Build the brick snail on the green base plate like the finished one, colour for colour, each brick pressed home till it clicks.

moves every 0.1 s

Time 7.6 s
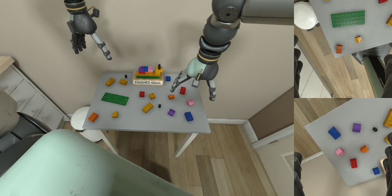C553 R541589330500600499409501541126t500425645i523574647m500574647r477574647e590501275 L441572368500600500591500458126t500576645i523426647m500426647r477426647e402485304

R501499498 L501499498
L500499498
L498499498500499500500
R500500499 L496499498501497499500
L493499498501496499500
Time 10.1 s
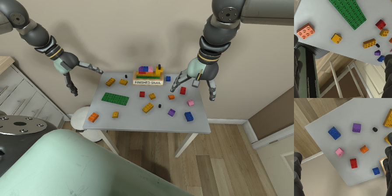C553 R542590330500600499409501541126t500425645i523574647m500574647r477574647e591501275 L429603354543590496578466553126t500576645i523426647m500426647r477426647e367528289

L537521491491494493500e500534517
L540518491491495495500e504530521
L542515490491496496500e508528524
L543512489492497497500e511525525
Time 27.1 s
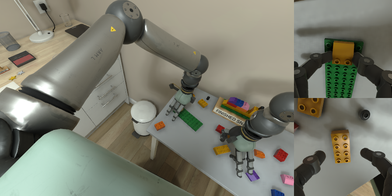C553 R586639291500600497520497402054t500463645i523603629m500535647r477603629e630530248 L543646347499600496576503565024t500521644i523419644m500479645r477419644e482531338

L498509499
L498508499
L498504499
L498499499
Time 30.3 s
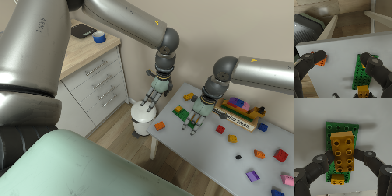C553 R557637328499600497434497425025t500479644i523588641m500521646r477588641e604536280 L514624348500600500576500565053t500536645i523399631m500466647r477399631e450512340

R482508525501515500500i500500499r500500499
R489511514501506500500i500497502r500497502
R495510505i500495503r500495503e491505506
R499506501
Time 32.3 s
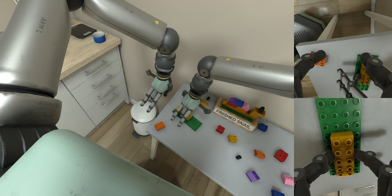C553 R549644338497600496426495433025t500479644i523583643m500521646r477583643e594541287 L514624348500600500576500565053t500536645i523399631m500466647r477399631e450512340

R500501499
R500501499
R500502499
R500504499
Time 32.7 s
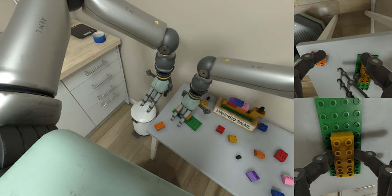C553 R549645338496600497426495433025t500479644i523583643m500521646r477583643e594542287 L514624348500600500576500565053t500536645i523399631m500466647r477399631e450512340

R500508499
R500511499
R500513499
hold
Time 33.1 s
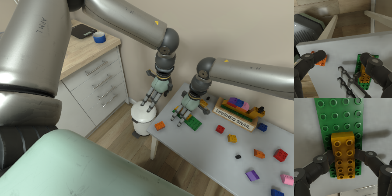C553 R549646339497600497426495433024t500480644i523583643m500522646r477583643e594543288 L514624348500600500576500565053t500536645i523399631m500466647r477399631e450512341

hold
R499505498
R499499498
R500498498
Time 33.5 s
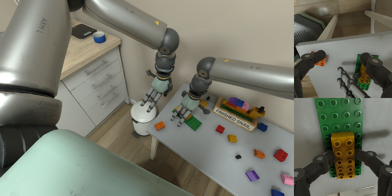C553 R549645338496600497426495433024t500480644i523583643m500522646r477583643e594543287 L514624348500600500576500565053t500536645i523399631m500466647r477399631e450512340

hold
hold
hold
hold
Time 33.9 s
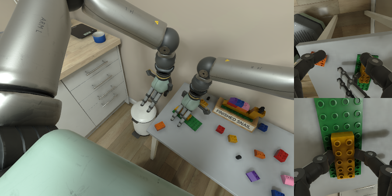C553 R549645338496600497426495433025t500480644i523583643m500522646r477583643e594543287 L514624348500600500576500565053t500536645i523399631m500466647r477399631e450512340

Rt500523490i500499500m500462481r500499500
R500498499t500508498m500486496
Rt500499500i500501500m500500501r500501500
Rm500501500
R500496499t500500499
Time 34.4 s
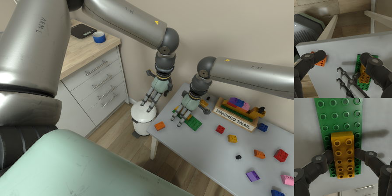C553 R549645338496600497426495433029t500477644i523584643m500524647r477584643e594542287 L514624348500600500576500565053t500536645i523399631m500466647r477399631e450512340

R499493499t500500499i500499500m500500499r500499500
R498488498503500498500t500498499m500501499
R498485497504500496500m500502499
R499489497503500497500t500498500
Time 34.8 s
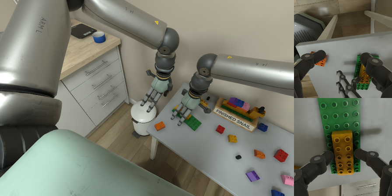C553 R549640337500600500426500433032t500476643i523583643m500526646r477583643e595539287 L514624348500600500576500565053t500536645i523399631m500466647r477399631e450512340

Rt500498501i500508495m500501500r500508495
Rt500498501i500513492r500513492
Rt500498501i500513491r500513491
Rt500498501i500510492r500510492
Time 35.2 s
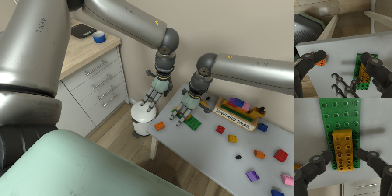C553 R549640337500600501426501433035t500474644i523595635m500526646r477595635e595539286 L514624348500600500576500565053t500536645i523399631m500466647r477399631e450512340

Ri500504496r500504496
Rt500502500i500508493m500497500r500508493
Rt500505500m500495500
Ri500507494r500507494
Rt500505500m500495500
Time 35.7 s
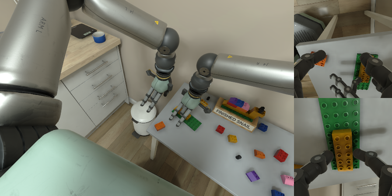C553 R549640337500600501426501433029t500476645i523600632m500523646r477600632e595539286 L514624348500600500576500565053t500536645i523399631m500466647r477399631e450512340

Rt500505500m500496500
Rm500496500
Rt500504500m500496500
Rt500504500m500496500
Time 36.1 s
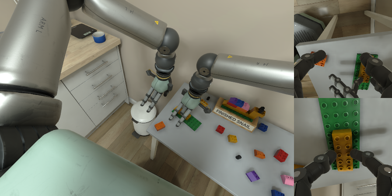C553 R549640337500600501426501433019t500481645i523601631m500518646r477601631e595539286 L514624348500600500576500565053t500536645i523399631m500466647r477399631e450512340

Rt500504500m500496500
Rt500504500m500496500
Rt500504500m500495500
Rt500504500m500495500
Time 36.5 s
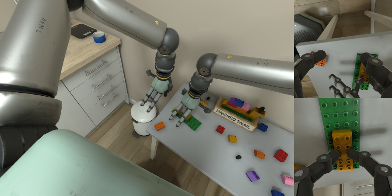C553 R549640337500600501426501433010t500485645i523601631m500513646r477601631e595539286 L514624348500600500576500565053t500536645i523399631m500466647r477399631e450512340

Rt500504500m500495500
Rt500504500m500495500
Rt500504500m500495500
Rt500504500m500495500
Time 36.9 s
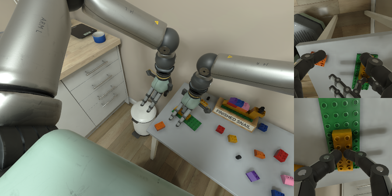C553 R549640337500600501426501433000t500490645i523601631m500507647r477601631e595539286 L514624348500600500576500565053t500536645i523399631m500466647r477399631e450512340

R499500499t500504500
R498502500t500507497i500501499m500488495r500500499
R497505500t500511495i500495504m500482491r500495504
R498509500t500505498i500491507m500492496r500491507
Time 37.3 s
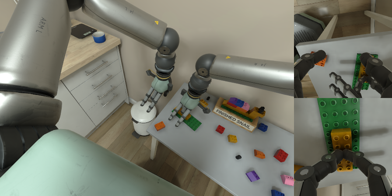C553 R548641338500600501426501433000t500492644i523599632m500505647r477598633e594539287 L514624348500600500576500565053t500536645i523399631m500466647r477399631e450512340

R499512499t500502499i500494505m500495498r500495504
R499517498t500513494i500499500m500478488r500501500
R499519498499500501500t500523487m500464475r500503498
Rt500528482i500501500m500457465r500500499
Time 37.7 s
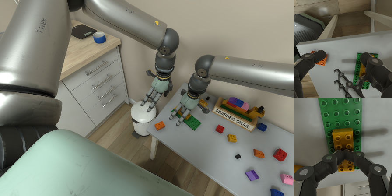C552 R549642340501600502425502434000t500495642i523591639m500505646r477593637e594541289 L514624349500600500576500565053t500536645i523399631m500466647r477399631e450512341

R498513497t500527483i500500499r500497502
R497505496t500526484i500499500r500495503
R497499496i500496503r500493504
R498496497i500493504r500494504
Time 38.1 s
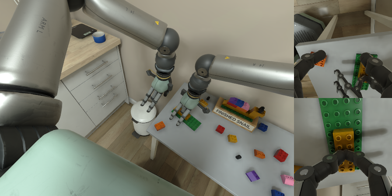C553 R548641338500600501425501433000t500495642i523590639m500505646r477589639e594540287 L514624348500600500576500565053t500536645i523399631m500466647r477399631e450512340

R499495497i500494504r500494503
Ri500498501r500495502
Ri500498501r500497501
Ri500499500r500496502
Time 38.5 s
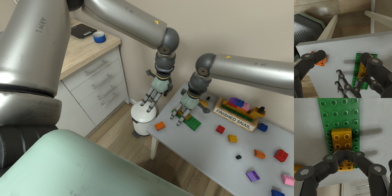C553 R548640338500600501426500433000t500495642i523584643m500505646r477581643e594540287 L514624348500600500576500565053t500536645i523399631m500466647r477399631e450512340

R500499500r500496502
Rt500522487i500502499m500461471r500499500
R500498499t500501497i500509494m500486490r500510494
Rt500476502i500516489m500519500r500520488
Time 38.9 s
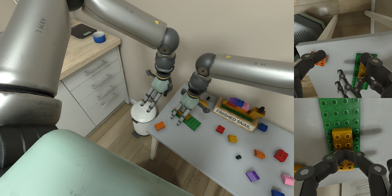C553 R548640338500600501426500433000t500494643i523586641m500505646r477581643e594539287 L514624348500600500576500565053t500536645i523399631m500466647r477399631e450512340

Rt500471502i500516488m500532501
R500498499t500471502r500512491
R500495499i500506495m500519501r500507494
R502488497t500491500m500507500e500491499 L505501501500498500500
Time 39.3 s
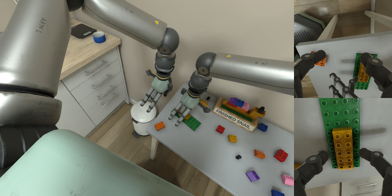C553 R548639338500600501426500433051t500466645i523601630m500534647r477599632e594539287 L514624348500600500576500565053t500536645i523399631m500466647r477399631e450512340

R506480495m500502500e503482496 L513503505500496500500
R518480490500497500500e512476489 L522504509500490500500
R536486481500492500500e526478479 L528506512500481500500
R550493473499485500500t500501500m500499499 L531507512500475501500
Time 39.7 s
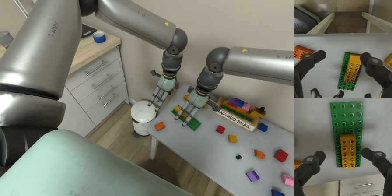C553 R557632333500600501429501429056t500463645i523603629m500536647r477602630e601529281 L523626352500600499564501577053t500536645i523399631m500466647r477399631e459516340

R555499470499478501500 L532507512500473501500
R557502470499473501500m500499500 L532507513500472500500
R555502471499472500500 L530507513500472500500
R555502470499471500500 L530508514500471500500
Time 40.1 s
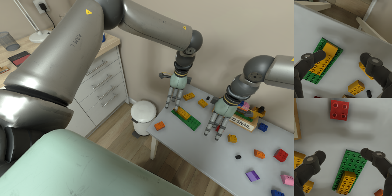C553 R581632321499600499461499408054t500464645i523603629m500535647r477602629e617526265 L536630359499600499526502596053t500536645i523399631m500466647r477399631e471524340

R555502470499471500500 L530507514499472500500
R555502470499472499500 L529507513500473500500
R556502470499472499500e522504463 L530508513500472499500
R555502471499472499500e521512463 L529509514500473500500
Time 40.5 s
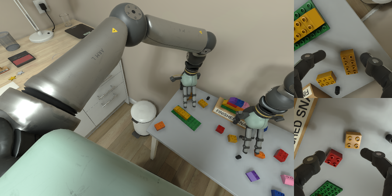C553 R606633308500600498503498400054t500464645i523603629m500535647r477602629e628526248 L549633365500600497483502599053t500536645i523399631m500466647r477399631e486534336

R555502470499471499500e517511465 L529510514500475500500
R555502470499471499500e513512466 L525511511500481499500e544529471
R554502471499472499500e511510469 L517511508500491499500e534525473
R552503472499475499500 L509508505501497499500e522519481
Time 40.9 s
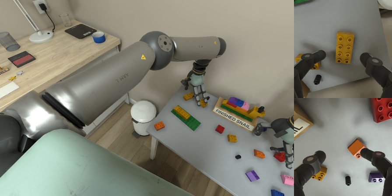C553 R630635296501600497545497411054t500464645i523603629m500535647r477602629e635531231 L560639370500600496457503590053t500536645i523399631m500466647r477399631e503545325

R549502474499480499500e506509477 Le510510492
R538504478500488499500e505513483
R526509484500494499500e503511491
R514508493
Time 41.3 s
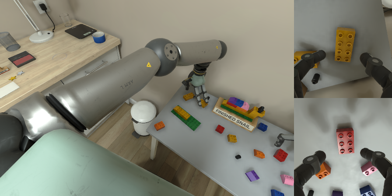C553 R648638286502600497562496422054t500464645i523603629m500535647r477602629e638535222 L562640371501600497456503590053t500536645i523399631m500466647r477399631e505547324

R504503498
hold
L497499499
hold
